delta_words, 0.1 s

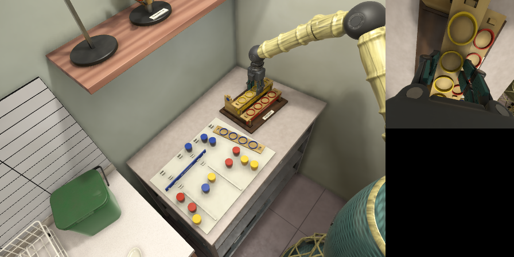R 198 989 1040, -1 100 -1, 65 0 -76, 53. Base. Camera 1123, -13 77 62, 99 16 0

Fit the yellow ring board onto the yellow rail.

R right 1 down 6 tipaway 0 close 9 B500500500
